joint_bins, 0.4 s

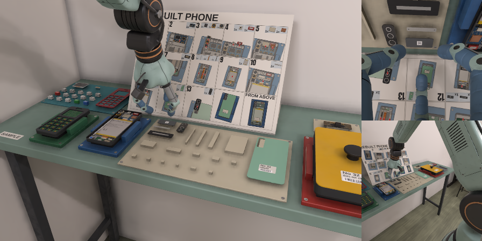R joints 1 22 97 3 32 -69, 564 -5 64, 31 2 -95, 38 91 14, 48, tips 0 -32 147, 27 16 147, -28 16 147. Torso joints 211. Camera -39 -345 397, 79 38 -48, 42 -91 -2

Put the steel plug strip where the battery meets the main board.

128 131 129 128 124 127 87 128 128 128 128 128 128 128 128 128 128
